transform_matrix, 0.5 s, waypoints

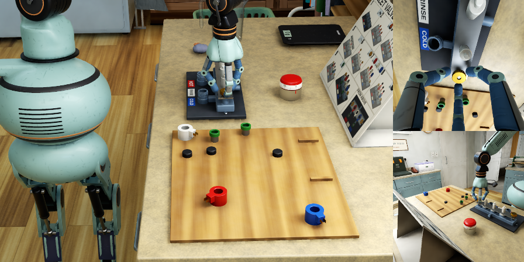R -223 -496 937, 0 -1 -100, -34 -94 1, 34, tips 0 -25 146, 22 12 146, -22 12 146. Base. Camera -1763 -421 1697, 87 0 -50, -1 -100 -2
matrix: 0.942 -0.336 -0.002 -0.223 -0.336 -0.942 -0.007 -0.496 0.000 0.008 -1.000 0.937; gripper: 0.034; thumb: 0.000 -0.025 0.146; index: 0.022 0.012 0.146; middle: -0.022 0.012 0.146
base: 0.000 0.000 0.000

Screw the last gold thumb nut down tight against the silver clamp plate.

matrix: 0.990 0.144 0.003 -0.223 0.144 -0.990 -0.009 -0.496 0.002 0.009 -1.000 0.934; thumb: 0.000 -0.026 0.146; middle: -0.021 0.011 0.146
